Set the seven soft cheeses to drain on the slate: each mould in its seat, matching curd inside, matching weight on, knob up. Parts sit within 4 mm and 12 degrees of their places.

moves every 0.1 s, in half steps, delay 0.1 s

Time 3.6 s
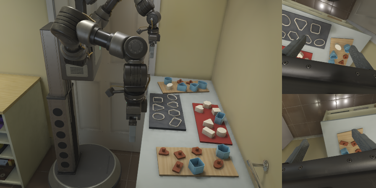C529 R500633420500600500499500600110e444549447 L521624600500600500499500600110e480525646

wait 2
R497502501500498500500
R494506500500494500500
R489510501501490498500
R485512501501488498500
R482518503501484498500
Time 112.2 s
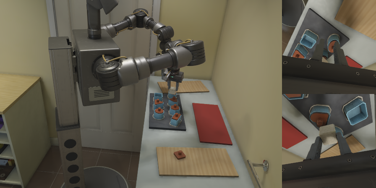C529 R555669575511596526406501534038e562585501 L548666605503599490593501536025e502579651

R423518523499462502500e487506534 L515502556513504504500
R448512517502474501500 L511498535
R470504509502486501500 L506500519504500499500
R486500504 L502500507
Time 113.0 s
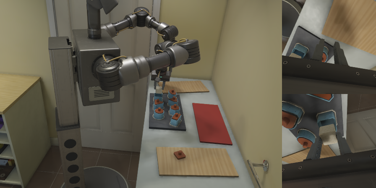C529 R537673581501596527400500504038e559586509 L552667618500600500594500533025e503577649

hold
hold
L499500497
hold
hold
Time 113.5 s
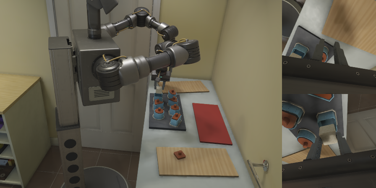C529 R537673582501596527400500504038e559586509 L552667618500600500594500533025e504577649

hold
R500502500
R501508498501500498500
R499518497
R498524499
R500530500
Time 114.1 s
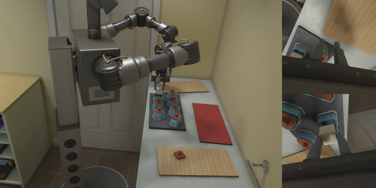C529 R537675581502596528400501504038e559588509 L552667618500600500594500533025e504577649

R500532500
R501528498
R500520500
R500512500
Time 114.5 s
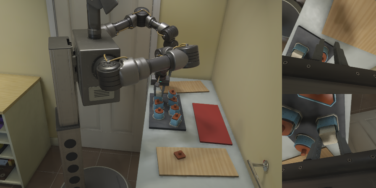C529 R537681581502596528400501504038e559593510 L552667618500600500594500533025e504577649

R500506500502500501514
hold
R500498500500500500500
R498498499
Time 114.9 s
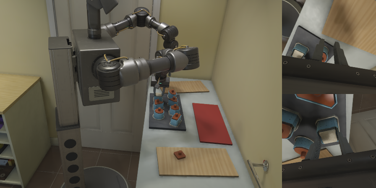C529 R537683581502596528400500504043e560594510 L552667618500600500594500533025e504577649

R499498497
R501490492
R504480482
R506466462497502501500e510466470
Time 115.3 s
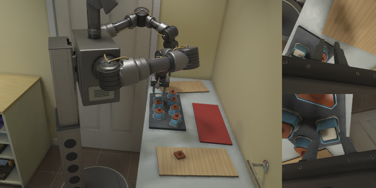C529 R537682581502596528400500504052e560594509 L552667618500600500594500533025e504577649

R507458439496502501500e513456454
R511466415494502500500e519462435
R514482399494502500472e521478425
R517494390491502501500e521482416
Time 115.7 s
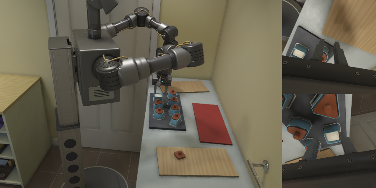C529 R538675572502596526400500505052e563586500 L552667618500600500594500533025e504578649

R518500388491502501500
R517500385491502501500
R517502385491502501500
R516502387491502501500
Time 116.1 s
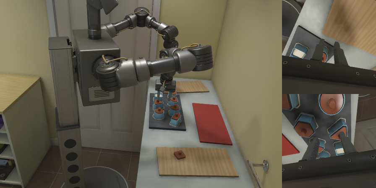C529 R542674546502598521400500507049e567584481 L552667618500600500594500533025e504578649

R516500387491502501500e501492401
R516500387492502499500e495490399
R516500387492502499500e490496396
R516500387491502501500e483500393
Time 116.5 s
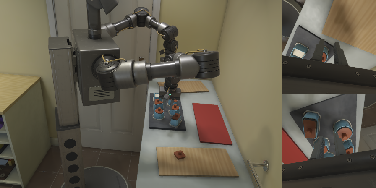C529 R546674522502599515400501509024e567583460 L552667618500600500594500533025e504577649

R516500387491502501500e476500395
R516500387491502501500e469500391
R516500389491502501500e462504397
R516500389491502501500e456508393
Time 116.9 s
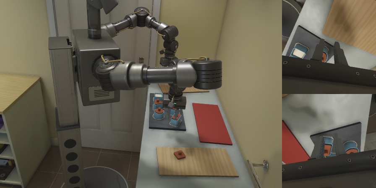C529 R549674498501600510401500510024e562583437 L552667618500600500594500533025e504577649

R516502387492502499500e448512396
R516508387494502500500e442518403
R515516391491502501500
R514528408
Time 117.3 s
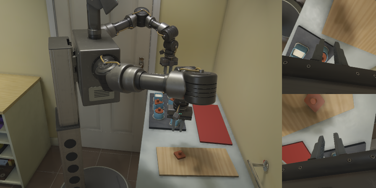C529 R552675475501600505401500511024e551586414 L552667618500600500594500533025e504577649

R512536426494500500500
R509532448
R506522470
R503510486498502499500
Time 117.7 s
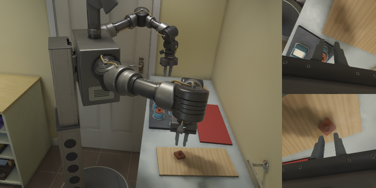C529 R555681458500600501401500512024e542592403 L552667618500600500594500533025e504577649

hold
hold
hold
hold
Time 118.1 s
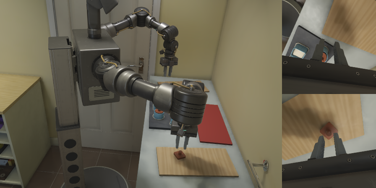C529 R555682456500600500401500513024e541593402 L552667618500600500594500533025e504577649

hold
R501500503
hold
hold
hold
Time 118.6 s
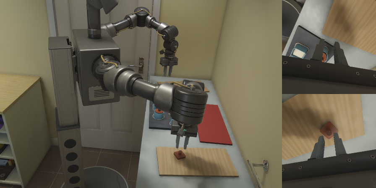C529 R555682457500600500401500513024e542593402 L552667618500600500594500533025e504577649

R500506500500498500500
R500514500
R500524500
R500532500
R500534500
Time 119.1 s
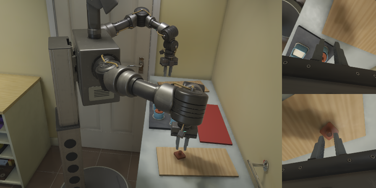C529 R555684457500600500401500512024e542594402 L552667618500600500594500533025e504577649

R500530500
R498520499
hold
hold
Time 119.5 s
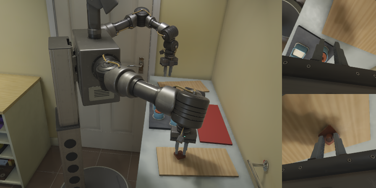C529 R555691457500600500401500512024e543597403 L552667618500600500594500533025e504577649

R500500500
R500500500500500500488
hold
hold
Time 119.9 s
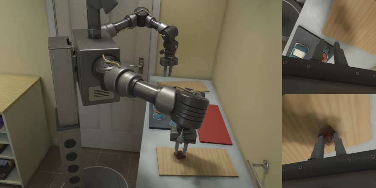C529 R555692457500600500401500512023e543597403 L552667618500600500594500533025e504577649

hold
R498492506 L497496503500500500540
R497482516500496500500 L492492506501500498540
R495462534500490500500e520468523 L483484513501500498540
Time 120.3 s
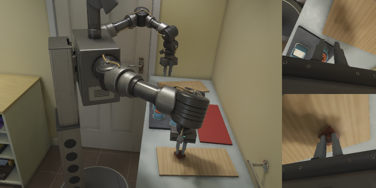C529 R555691457500600500401500512015e543597403 L552666618500600500594500533025e503577649

R493438554500486500500 L471478524500500500540e471468518
R488424574500482500500 L458482537500500500540e462466525
R486428586500478500500 L447498546500500500540e453484541
R483442596499476502500e547432594 L442512548500500500537
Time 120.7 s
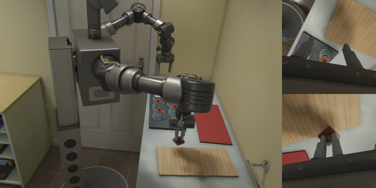C529 R553678469500600500400500500015e549589412 L545663624501600501594499533081e498572653

R484458606499474502500e548436615 L441518552
R484476611500472500500e546454623 L446518548
R482490612500470500500e541476625 L456512538
R481498614502470501500e534488627 L467504525
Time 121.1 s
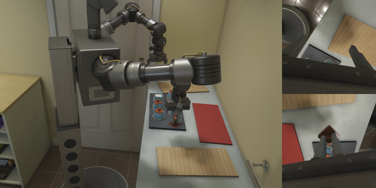C529 R550670492500600500402500481015e559577434 L534666634501600500594499533110e487574663

R482500612502470501500e524490626 L479500514
R484500613502470501500 L491500508
R484500613500470500500 L497500503
R483500615500470500500
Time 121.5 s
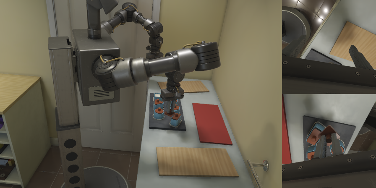C529 R547670512500600500407500462015e565574461 L530667637501600500594499533110e482574667

R481500614500470500500
R482500612502472501500
R483498610502472501500e479500603
R483498610501472498500e470494604
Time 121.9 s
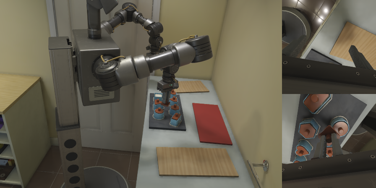C529 R543671540499600500419499441015e564575486 L530667637500600501594499533110e482574667

R482498612501470498500e464498602
R482504612502470501500e462506597
R483510610502472501500
R486514599501474498500
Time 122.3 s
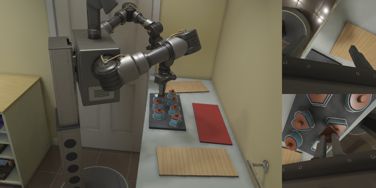C529 R539671564499600500434499425015e556575508 L530666637500600501594499533110e482574667

R488518582501478498500e463530572
R490516562503484499500e473526550
R494508536502490501500
R498502518
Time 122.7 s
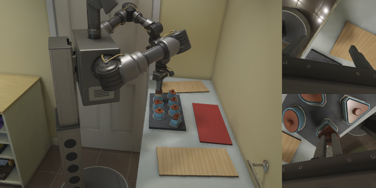C529 R536674580500600500446500416015e549580524 L530667637500600500594499533110e482574667

hold
hold
hold
hold
hold
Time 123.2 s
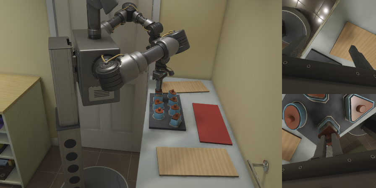C529 R536674581500600500447500416015e547580525 L530667637500600501594499533110e482574667

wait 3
R503504499
R503510499501498498500
R503518499
R501524498
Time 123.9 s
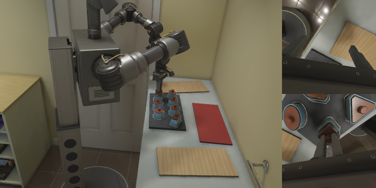C529 R537676581501600500447501415015e547581525 L530667637500600500594499533110e482574667

R500526500
R500524500
R500516500
R498506499500500500510
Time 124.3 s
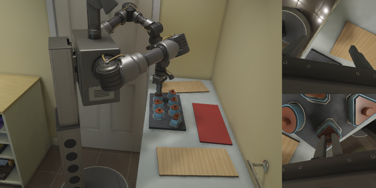C529 R537681581501600500447501415015e548585526 L530667637500600500594499533110e482574667

R498502499
hold
hold
R500496500
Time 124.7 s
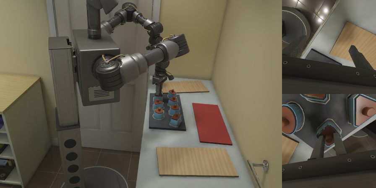C529 R537682581501600500447501415025e548586526 L530667637500600501594499533110e482574667

R500488500
R499474497
R497450491
R496430480
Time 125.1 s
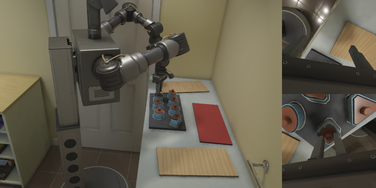C529 R537678581501600500447501415025e548584526 L530667637500600500594499533110e482574667

R490424461
R485428444499500502540e512440451
R483450437499500502540
R482476439499502502540
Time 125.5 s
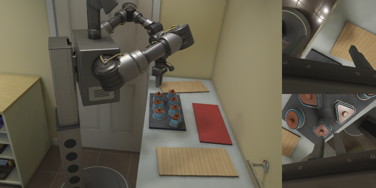C529 R534663572501600500447501415025e550572518 L530667637500600500594499533110e482574667

R486494453498502499540
R494502473498500499540
R497502489499500502540
R499500497499500502540
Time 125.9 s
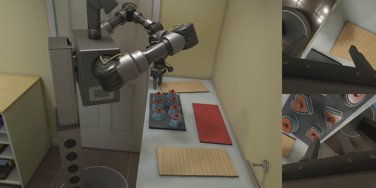C529 R532661564501600500447500415056e553569511 L530667637500600500594499533110e482574667

R498500499500500500540
R498500499500500500532
hold
R500500500
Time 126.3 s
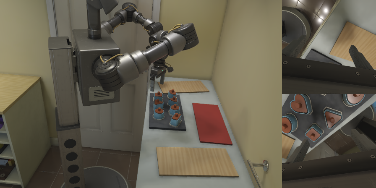C529 R532661563500600500447500415107e553570510 L530667637500600501594499533110e482574667

hold
hold
hold
hold
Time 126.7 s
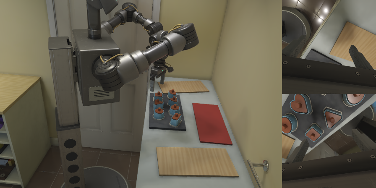C529 R532661564500600500447500415110e553570510 L530667637500600501594499533110e482574667

hold
hold
hold
hold
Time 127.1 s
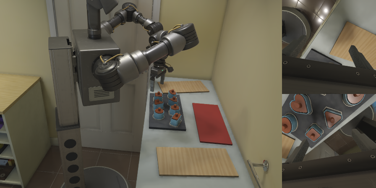C529 R532661564500600500447500415110e553570510 L530667637500600501594499533110e482574667

done
